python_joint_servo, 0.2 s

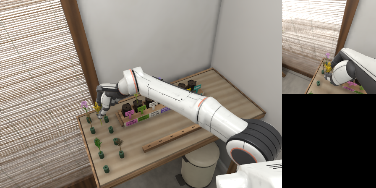R joints -26 7 92 1 46 13, 614 367 201, -7 47 -88, 100 8 -4, 0, tips 21 56 176, 23 75 178, 9 64 89, -14 60 79, -31 59 72. Torso joints 341. Base. Camera -80 356 918, 70 -19 -68, -33 -94 -8
arm.servo_j([-0.456, 0.114, 1.601, 0.012, 0.807, 0.223])
arm.gripper.move(0.000)
arm.move_thumb(0.021, 0.056, 0.176)
arm.move_index(0.023, 0.075, 0.178)
arm.move_middle(0.009, 0.064, 0.089)
arm.move_ring(-0.014, 0.060, 0.079)
arm.move_little(-0.031, 0.059, 0.072)
torso.move(0.341)
base.move(0.000, 0.000, 0.000)

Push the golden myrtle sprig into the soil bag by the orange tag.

arm.servo_j([-0.350, 0.070, 1.648, 0.101, 0.842, 0.058])
arm.move_thumb(0.022, 0.063, 0.174)
arm.move_index(0.024, 0.068, 0.176)
arm.move_ring(-0.014, 0.060, 0.080)
